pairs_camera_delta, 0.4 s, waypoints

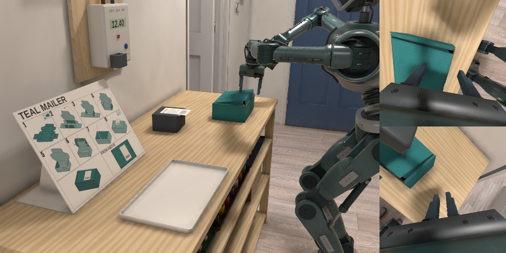R 330 -267 1941, -59 75 30, -48 -63 61, 16. L 286 -171 1810, -5 93 36, 94 17 -29, 75. Base. Camera 556, 0 -94 -34

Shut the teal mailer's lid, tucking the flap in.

R: position x=+0 y=+0 z=+0 | L: position x=+9 y=+15 z=+2 rotation rx=-2.0 ry=+1.5 rz=-4.3 | base forward=+0 left=+0 turn_left=+0.0
